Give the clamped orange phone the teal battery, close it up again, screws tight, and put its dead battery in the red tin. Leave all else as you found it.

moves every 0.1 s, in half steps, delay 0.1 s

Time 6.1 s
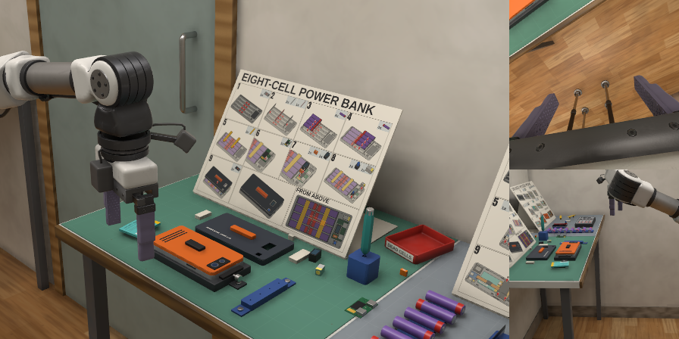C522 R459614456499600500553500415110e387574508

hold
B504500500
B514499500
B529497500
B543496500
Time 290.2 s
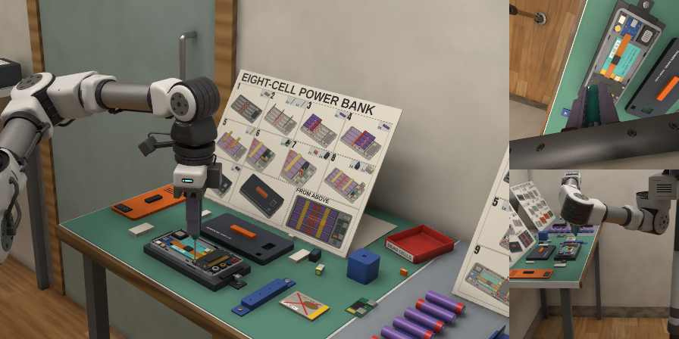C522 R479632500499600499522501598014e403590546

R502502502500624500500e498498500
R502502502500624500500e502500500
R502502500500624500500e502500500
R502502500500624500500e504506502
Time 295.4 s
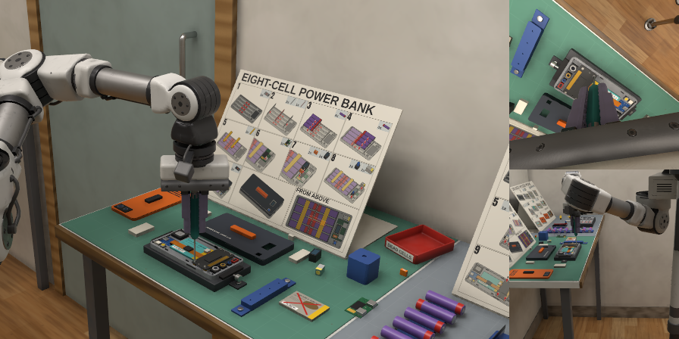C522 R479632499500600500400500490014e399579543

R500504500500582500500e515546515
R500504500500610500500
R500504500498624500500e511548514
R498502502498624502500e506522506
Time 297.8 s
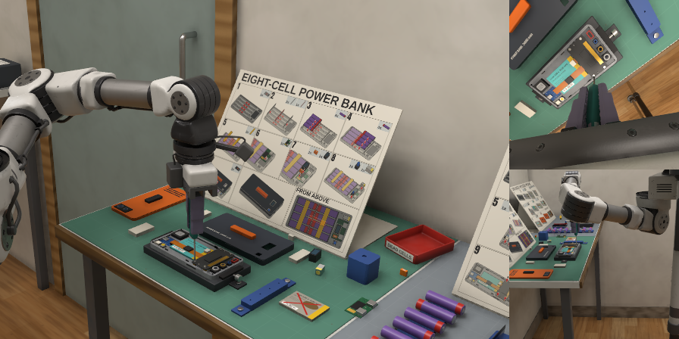C522 R479632500500600499537499407014e402588546

R498494500500380500500
R500498500500376500500e488474492
R500500500500376500500e492478492
R500500500500376500500e498496498
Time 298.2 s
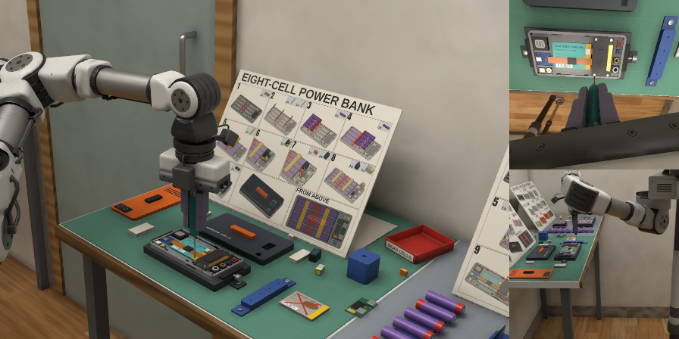C522 R479631500499600499594500465014e400580543

R498498500500376500500e498504502
R498498500500376500500e498504502
R498500500500376500500e498500500
R500500500500376500500e498500500
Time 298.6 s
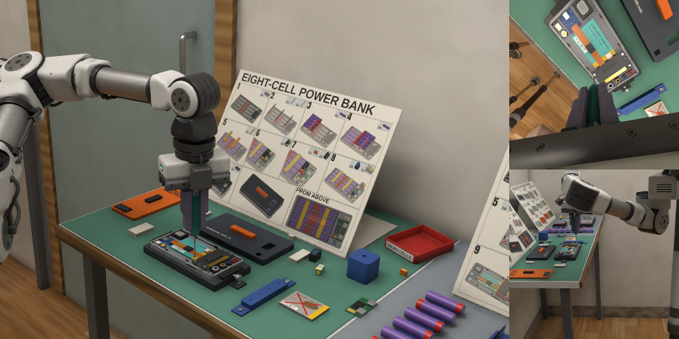C522 R479630500499600499588501548014e399580543

R500500500500374500500e500502500
R500498500500374500500e500500500
R500498498500376500500e500498500
R500500498500376500500e504502500
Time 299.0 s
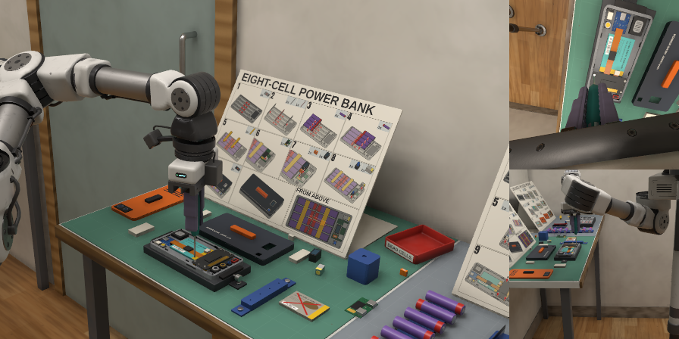C522 R479630500499600499519501598014e399579543

R500500498500376500500e500500500
R500500498502374500500e500498500
R500498500502374500500e502504502
R500500500500376500500e500496498
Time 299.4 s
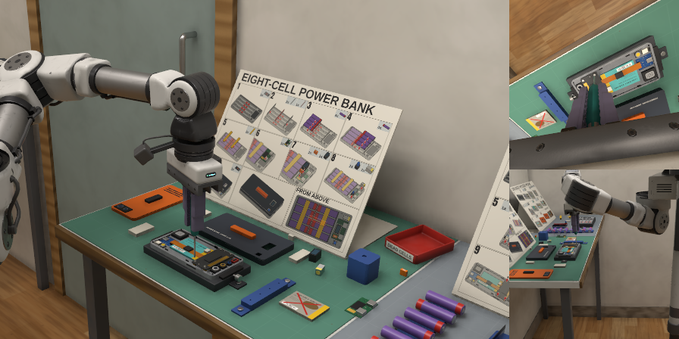C522 R479630499499600500437500578014e399579543

R502500500500376500500e500496498
R500498500500376500500e500496498
R502498498500374500500e504506502
R500500500500382500500e498490496
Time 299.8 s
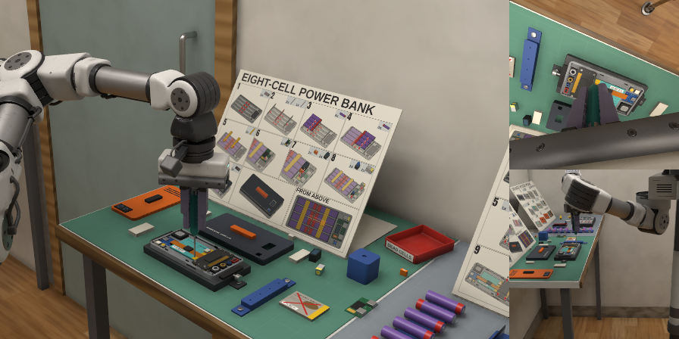C522 R479630499500600499400500502014e399579543

R500500500500424500500
R500500500500468500500
hold
hold
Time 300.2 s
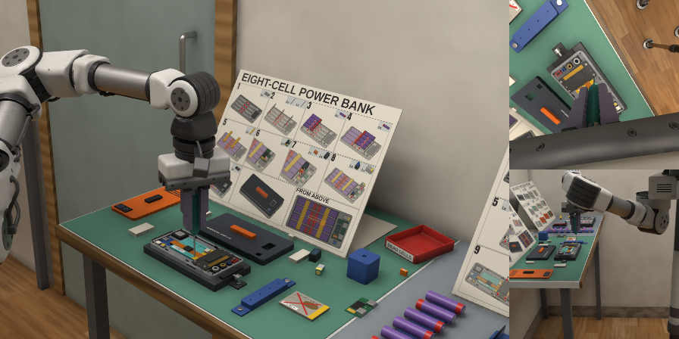C522 R479630499500600499409499458014e399577542

hold
R500504500500466500500
R500510500500436500500
R500512500500446500500e494480492
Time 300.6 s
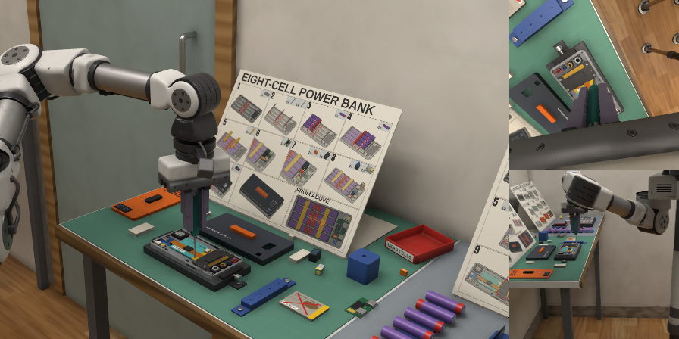C522 R479631499500600499417499445014e399576541

R500510500500482500500
R502506502500520500500
R500504502500550500500
R500504502500582500500
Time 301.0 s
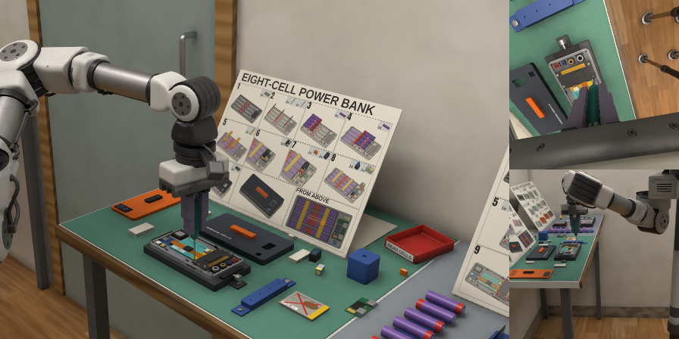C522 R479632499499600499420499439014e398574541

R500504500500606500500
R500504500500620500500e517562523
R500504500500624498500
R498502500500624500500e511548514
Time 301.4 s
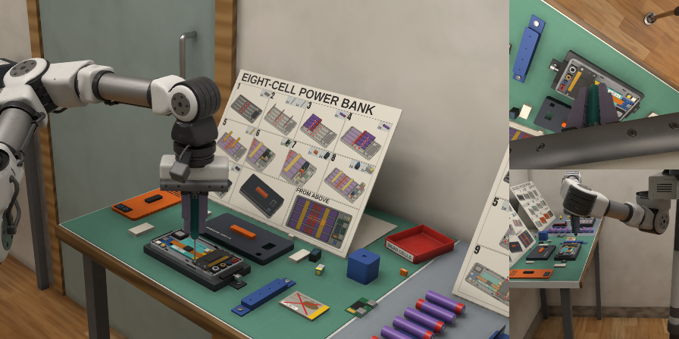C522 R479632499499600500400499508014e401583544

R498502500500622500500e506524506
R500500502500622500500e502510502
R500500502500622502500e500502502
R500500502500622502500e498494500
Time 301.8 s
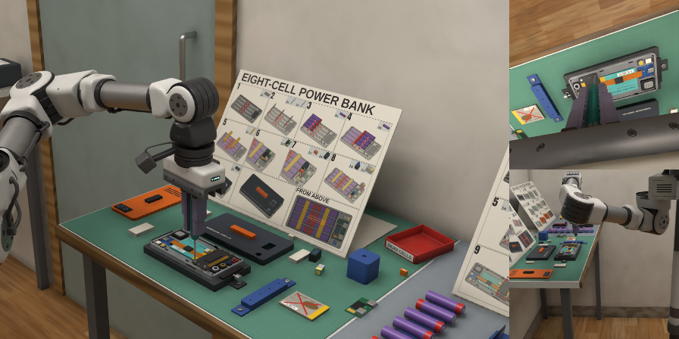C522 R479633499500600500441500581014e402589546

R500500502500620500500e500506502
R500500502500620500500e498500500
R500500502500622500500e500504500
R500500500500622500500e496492498
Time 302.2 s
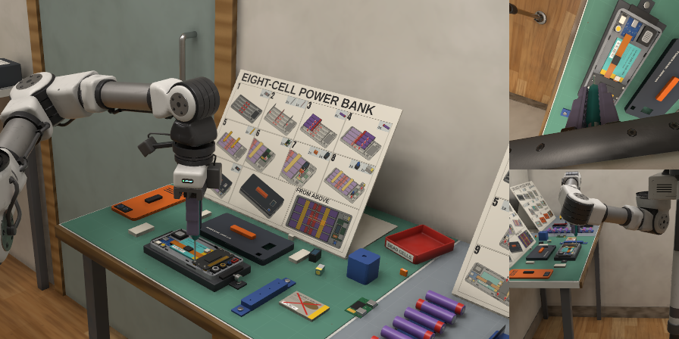C522 R479633500499600499521501598014e402590546

R500500500500622500500e502506502
R500500500500620500500e500498500
R500500500500620500500e502500500
R502500500500620500500e500494498
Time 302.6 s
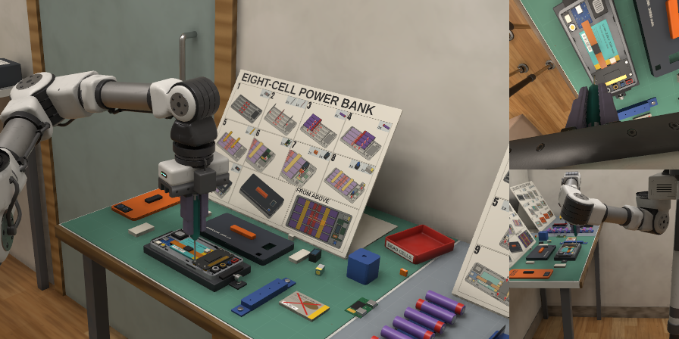C522 R479633500500600499587501549014e402590546

R502500500500622500500e504504500
R502500500500622502500e502502502
R500500500500622500500e502496498
R500500500500622500500e500498500
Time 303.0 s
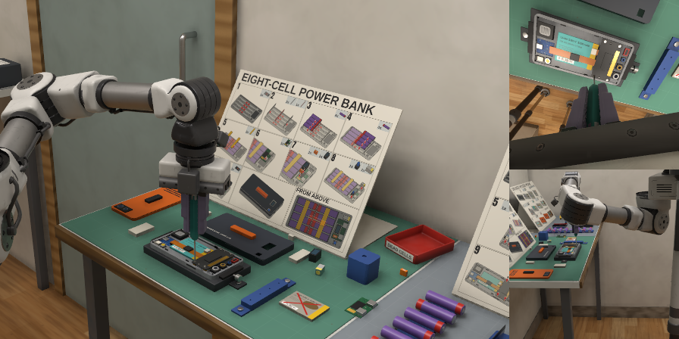C522 R479633500499600499594501467014e403590546

R500500500500622500500e500500500
R500500498500620500500e504504500
R500500498500620500500e500494498
R500500498500622500500e506504500
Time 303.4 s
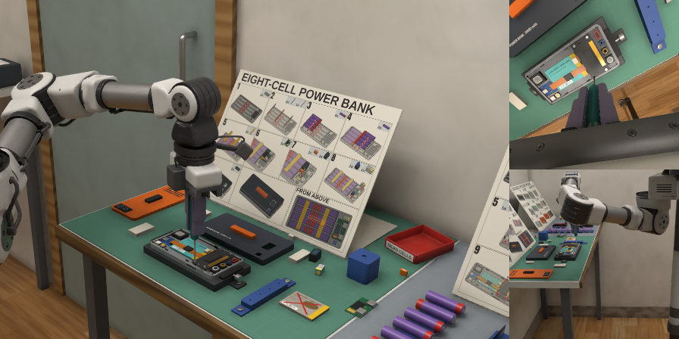C522 R479633500500600499538499408014e403590546

R500500500500612500500
R500496500500564500500
R500492500500506500500
R500490500500444500500e488464492
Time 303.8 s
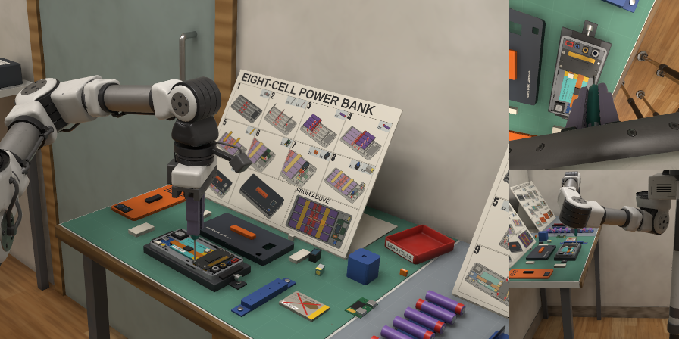C522 R479632500499600499479499402014e404593547

R500492500500402500500
R500496502500380500500e483452485
R500498500500376500500
R500500500500376500500e485462487
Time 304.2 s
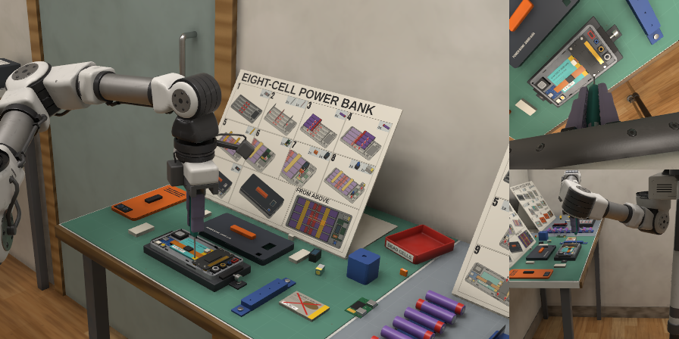C522 R479631500499600500545500410014e402585545

R498498500500376500500e492482494
R498500502500376500500e496496500
R500500502500376500500e496494498
R500500500500376500500e498498500
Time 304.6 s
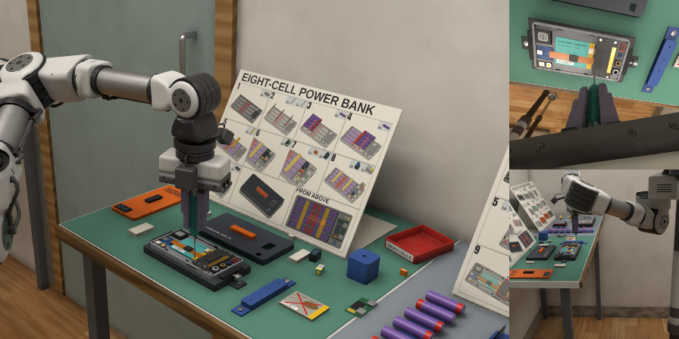C522 R479631500499600499597501476014e400580543

R498498498500376498500e498502500
R498498500500374498500e498506502
R498498500500374500500e498502500
R500500500500376500500e500498498
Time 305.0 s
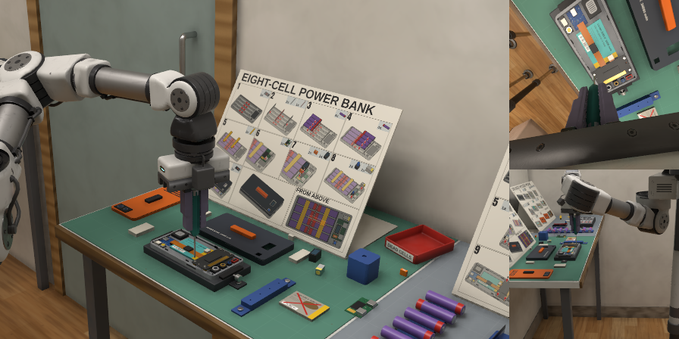C522 R479631500500600499580501559014e399580543

R500500500500376500500e502500500
R500500498500376500500e500498500
R500500498500374500500e500494498
R500500498500374500500e500498498
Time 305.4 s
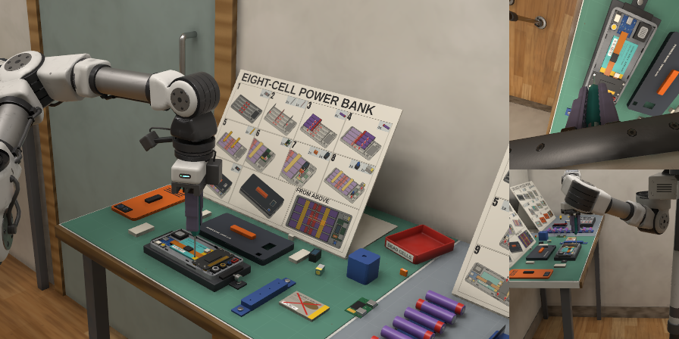C522 R479631500499600499507501600014e399579543

R500498500500376500500e500500500
R500498500500376500500e502502500
R500498500500376500500e504508504
R500500498500374500500e502500500
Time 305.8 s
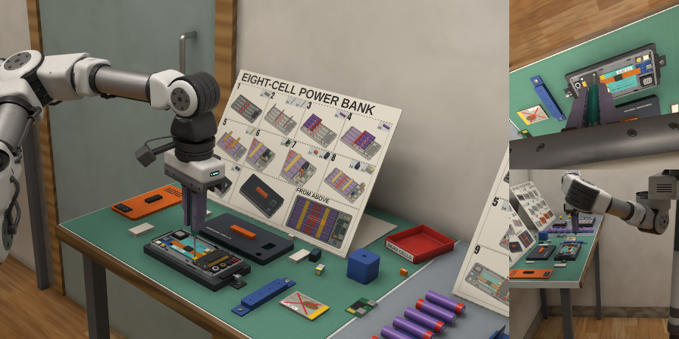C522 R479630499499600499428500569014e399579543

R502500498500382500500e498486494
R500500500500424500500
R500498500500470500500
hold
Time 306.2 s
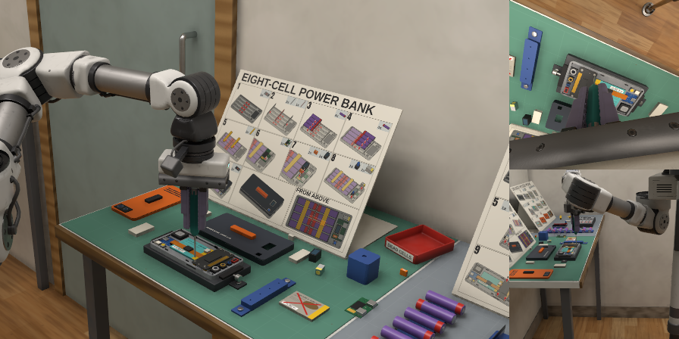C522 R479630499500600499401500510014e399578542

hold
R500500500500500500500
R500504500500498500500
R500510500500496500500
R500512500500496500500
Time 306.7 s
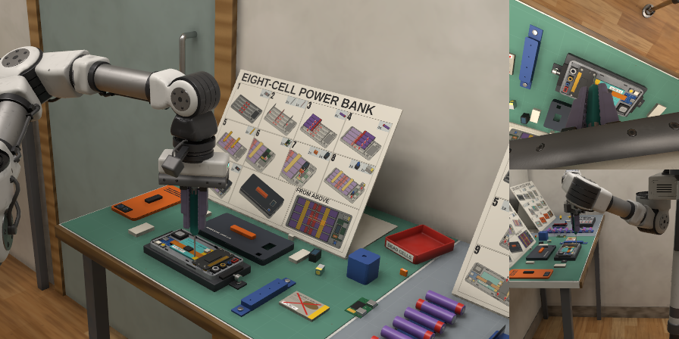C522 R479630499500600499400500509014e399577542

R500512500
R500508500500512500500
R500504500500534500500
R500504500500566500500
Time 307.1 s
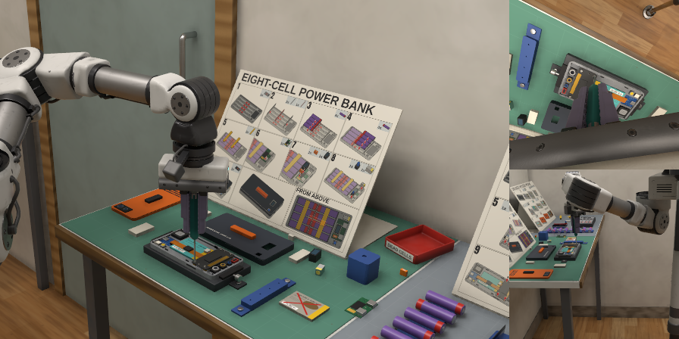C522 R479632499500600499401500510014e399578542

R500504502500596500500
R500504502500618500500e519564521
R500504502500624500500e515552517
R500504500500626500500e508528508
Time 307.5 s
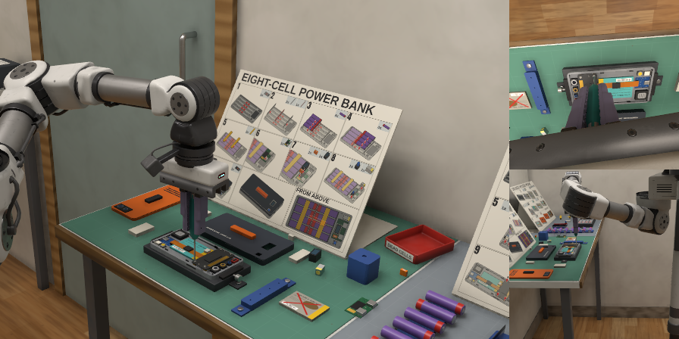C522 R479632499500600500424500564014e401586545

R500502502500626500500e498500500
R500502502500626500500e500504500
R500502502500624502500e500504502
R500500502500624500500e506508500
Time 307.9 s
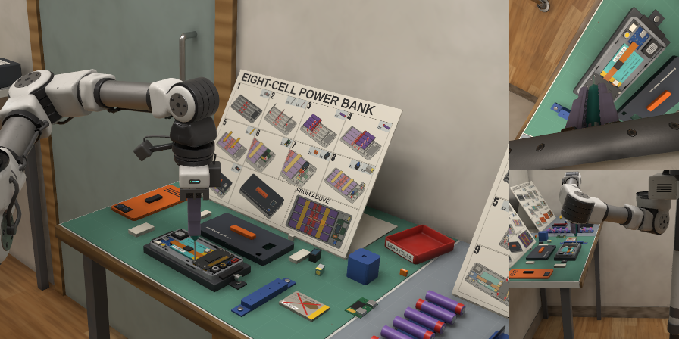C522 R479633500500600499501501600014e402589546

R500502502500624500500e498494498
R500500502500624500500e502498498
R502500500500624500500e500494498
R502500500500626500500e504508502
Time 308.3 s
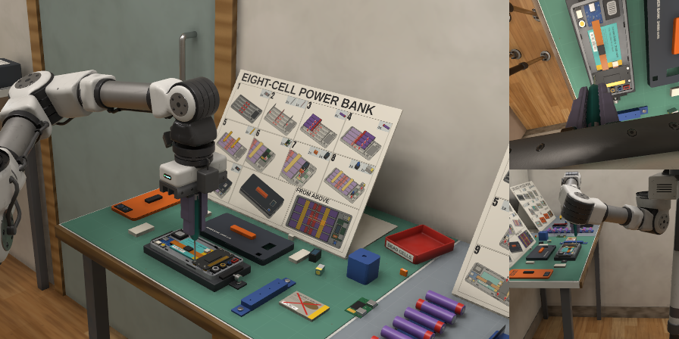C522 R479633500500600499577501564014e402590546

R502502500500626500500e502500500
R502502500500624500500e502494498
R502502500500624500500e502500500
R502502500500624500500e500498500
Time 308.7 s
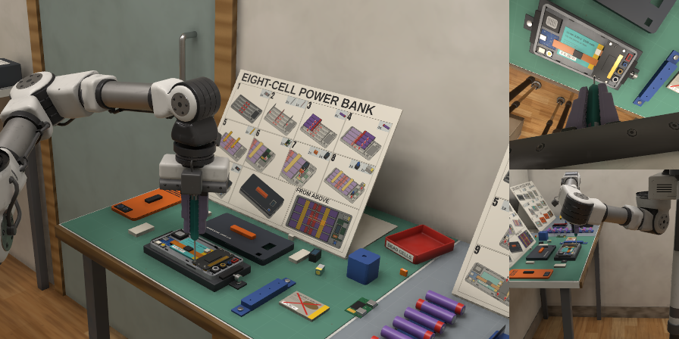C522 R479633500499600499598501482014e402589546

R500500500500626500500e502506502
R500500498500626498500e500496498
R500500498500626498500e502508502
R500498498500592500500
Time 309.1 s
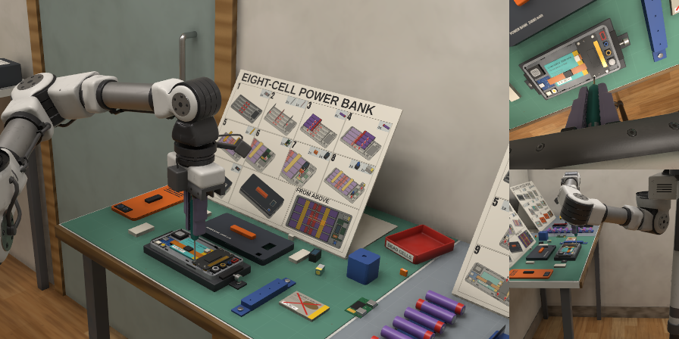C522 R479633500499600499549499413014e403590546

R502494500500538500500
R500492500500472500500
R500492500500418500500
R498494500500388500500
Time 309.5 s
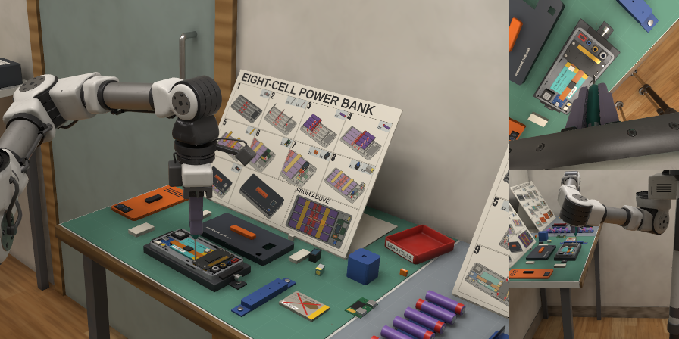C522 R479632500500600499520499402014e403590546

R500496502500378500500e485456485
R498498502500376500500
R500500502500376500500e492478492
R498500500500376500500e494488496
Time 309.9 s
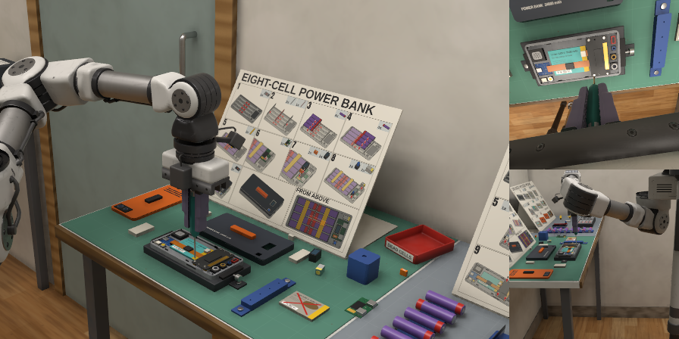C522 R479631500499600499585500447014e400581543

R500500500500376500500e498498500
R498498500500376500500e498498500
R498498498500376500500e498498500
R498498500500376500500e500506502
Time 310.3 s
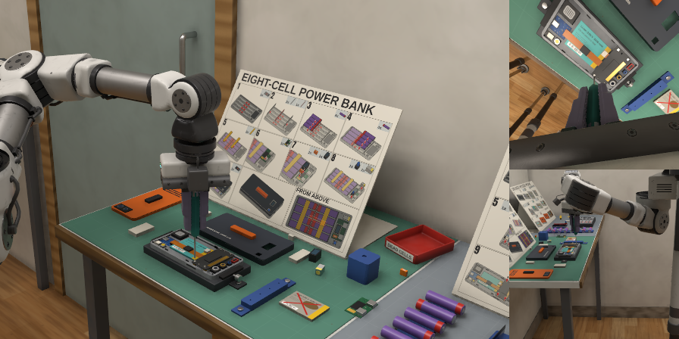C522 R479631500499600499595501531014e399579543

R500500500500374500500e498500500
R500500500500374500500e498498498
R500500498500376500500e502502500
R500498498500376500500e500500500
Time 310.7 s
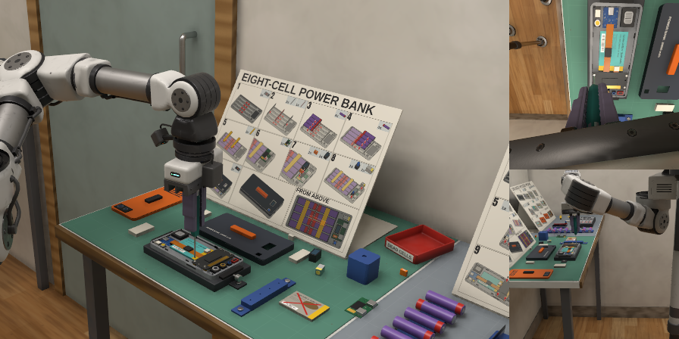C522 R479631500499600499537501593014e399579543

R500498498500376500500e500498500
R500500500502374500500e502504502
R500500498502374500500e500498500
R502500498500376500500e504502500
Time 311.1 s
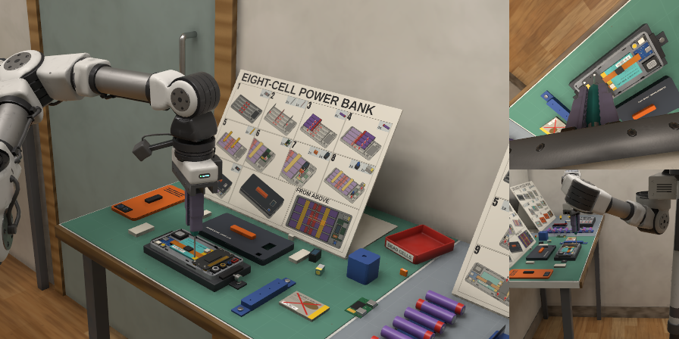C522 R479630499499600499453500588014e399579543

R500498500500376500500e500498500
R502498500500376500500e502504502
R502500500500374500500e500492496
R502500500500400500500e500496498
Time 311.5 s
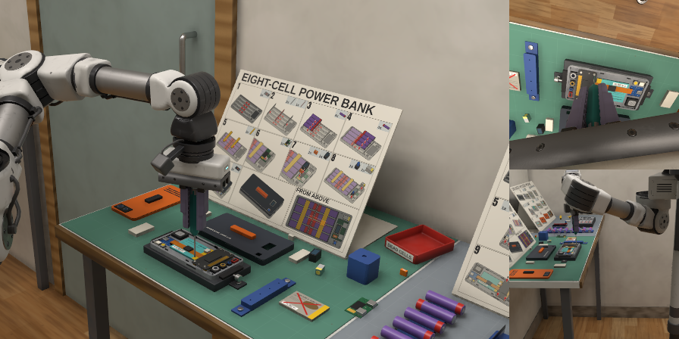C522 R479630499500600499402500521014e400579543

R500500500500448500500
hold
R500500500500498500500
hold
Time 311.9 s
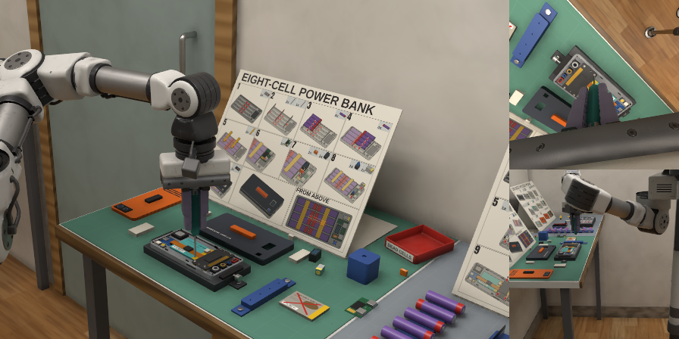C522 R479630499500600499403499477014e399579542

hold
R500506500500502500500
R500510500
R498512500
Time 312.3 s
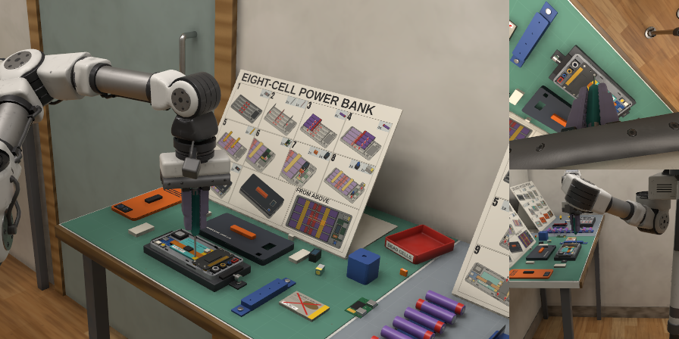C522 R479631499500600499403499476014e399579542

R498510500500504500500
R500506500500524500500
R500504500500550500500
R500502500500580500500e515544515
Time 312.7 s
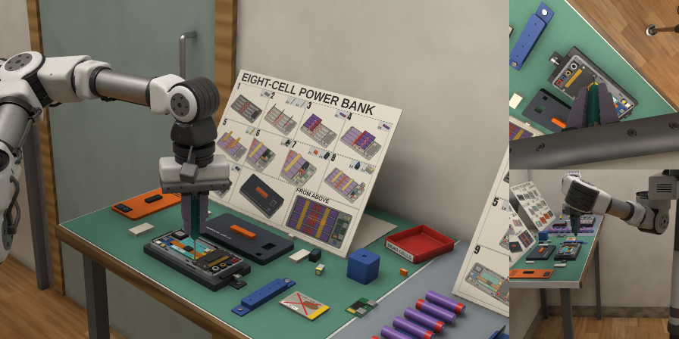C522 R479633499500600499402500483014e400580543

R500500500500604500500
R500500500500616500500
R498500500500618500500e506518504
R498500502500618500500e500508502
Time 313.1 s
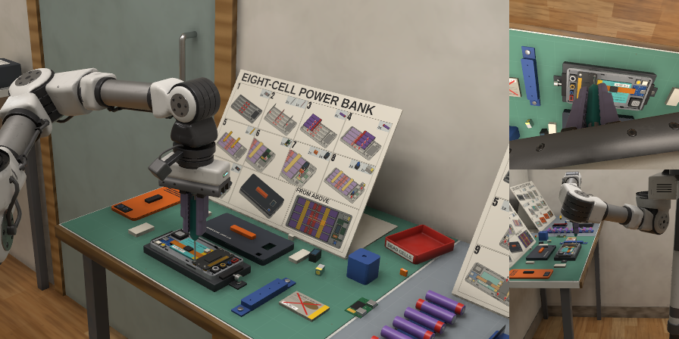C522 R479633499499600500412500547014e403589546

R500500502500620500500e498500500
R500502502500620500500e498496498
R500500502500618500500e498496498
R500500502500618500500e498498500
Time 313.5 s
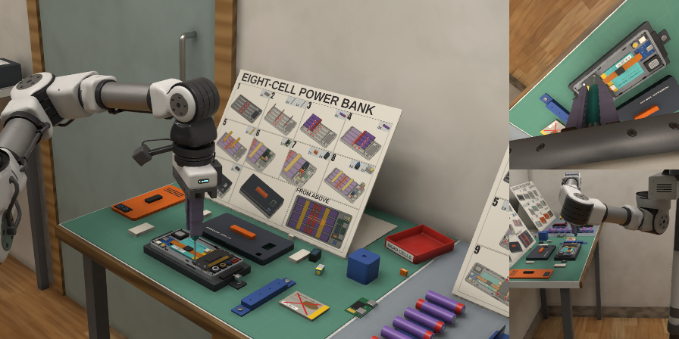C522 R479633500500600499476501597014e402590546

R500500502500620500500e502504500
R500500500500620500500e498492498
R500500500502620500500e502500500
R500500500502618500500e500492498
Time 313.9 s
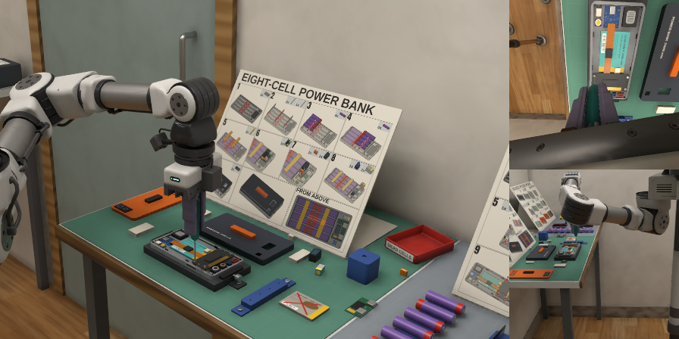C522 R479633500500600499555501583014e402590546

R502500502500618502500e506508502
R502500502500618502500e502500500
R502500500500620500500e506510502
R500500500500620500500e498496500
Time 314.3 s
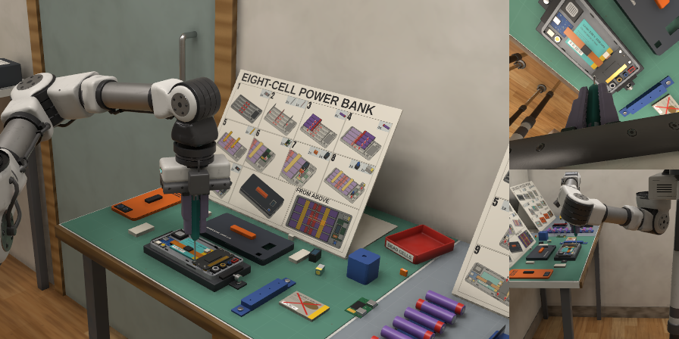C522 R479633500499600499599501516014e403590546

R500500500500620500500e500498500
R500500500500618500500e498492498
R500500500500618500500e502502500
R500500498500620500500e500498500
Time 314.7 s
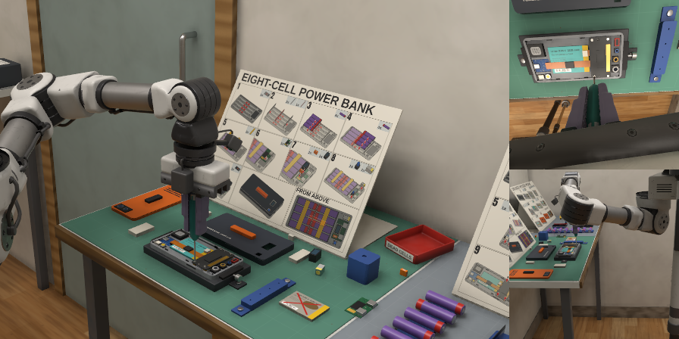C522 R479633500499600499578500437014e403590546

R500500498502620500500e510512502
R500500498502620500500e504500500
R500500500500610500500e502508502
R500496500
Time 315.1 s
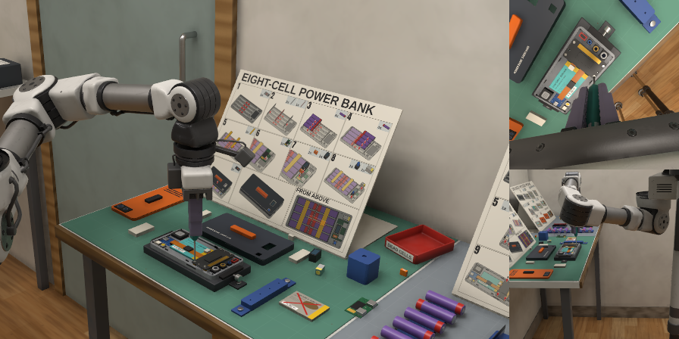C522 R479633499499600500506500400014e404591546

R500492500500506500500
R500490500500444502500
R500492500500402500500
R500496502500380500500
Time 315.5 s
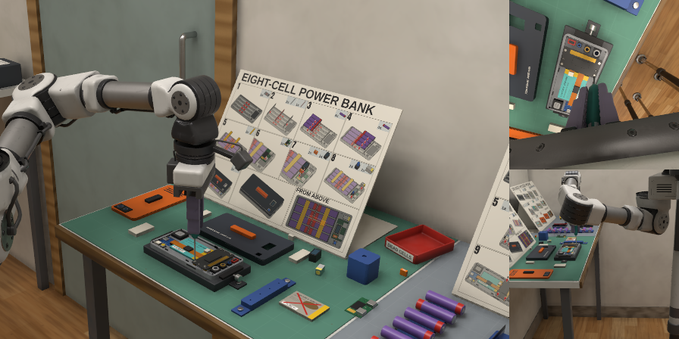C522 R479632499499600499493499400014e403589546

R500498500500376500500
R500500502500376500500e488470490
R500500500500376500500e492486496
R498500500500376500500e496500500
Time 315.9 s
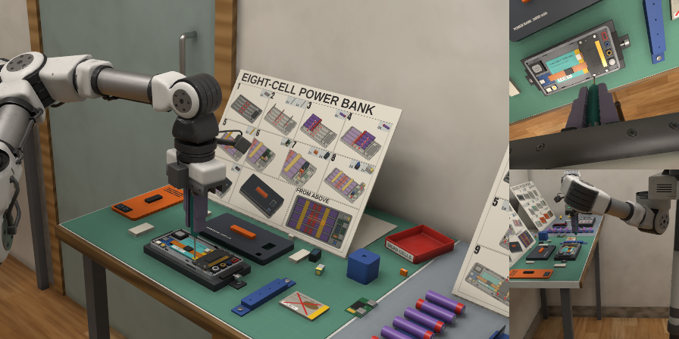C522 R479631500499600500571500429014e400580543

R498498500500374500500e496500500
R498498500500374498500e498506502
R500498500500376500500e498502502
R500500500500376500500e498498500
